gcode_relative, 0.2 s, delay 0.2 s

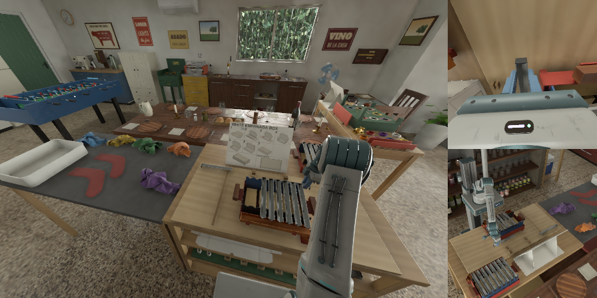R 633 -163 84, 1 11 -99, -100 2 -1, 23. Base. Camera 10 167 726, 79 16 -59, 20 -98 0

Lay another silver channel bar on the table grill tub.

G91 G1 X-1.8 Y6.7 Z44.8 A0.0 B-0.2 C2.9 S10.4
